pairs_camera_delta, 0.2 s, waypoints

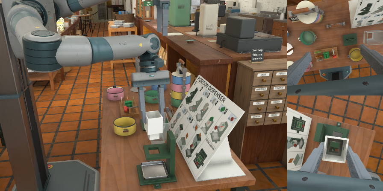R 33 81 895, 8 99 13, -97 10 -21, 53. L 90 -316 1236, 1 93 37, 13 37 -92, 128. Base. Camera 624, -2 -93 -37

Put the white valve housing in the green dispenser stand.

R: position x=+4 y=+31 z=-19 rotation rx=-0.6 ry=+5.0 rz=+1.8 grip=-10 | L: position x=+0 y=+0 z=+0 | base forward=+0 left=+0 turn_left=+0.0
